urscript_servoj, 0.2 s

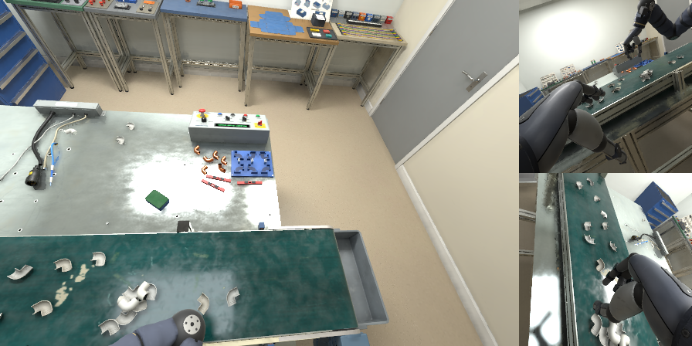R joints 44 52 -27 132 50 -103 49, 470 -245 333, 0 0 -100, 100 0 0, 18, tips 15 24 124, 15 70 125, 6 43 74, -10 40 66, -21 39 60. L joints 41 57 -31 92 127 -71 -48, 504 219 328, -11 -57 -81, -37 78 -50, 96, tips 15 12 123, 21 -106 124, 4 -106 125, -13 -107 122, -28 -104 102. Torso joints 761. Base. Camera 164 -555 1011, 20 -53 -83, -85 -51 13
servoj([0.7633, 0.9089, -0.4702, 2.2984, 0.8812, -1.7917, 0.8545]) # right
rq_move(208) # right
set_thumb([0.015, 0.024, 0.124]) # right
set_index([0.015, 0.070, 0.125]) # right
set_middle([0.006, 0.043, 0.074]) # right
set_ring([-0.010, 0.040, 0.066]) # right
set_little([-0.021, 0.039, 0.060]) # right
servoj([0.7117, 0.9897, -0.5419, 1.6056, 2.2186, -1.2377, -0.8337]) # left
rq_move(0) # left
set_thumb([0.015, 0.012, 0.123]) # left
set_index([0.021, -0.106, 0.124]) # left
set_middle([0.004, -0.106, 0.125]) # left
set_ring([-0.013, -0.107, 0.122]) # left
set_little([-0.028, -0.104, 0.102]) # left
set_torso([0.761])
set_base([0.000, 0.000, 0.0000])

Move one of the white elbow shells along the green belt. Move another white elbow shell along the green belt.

rq_move(209) # right
set_thumb([0.015, 0.023, 0.124]) # right
set_index([0.015, 0.069, 0.125]) # right
servoj([0.7103, 0.9910, -0.5414, 1.6087, 2.2183, -1.2357, -0.8328]) # left
set_base([0.010, -0.001, -0.1282])
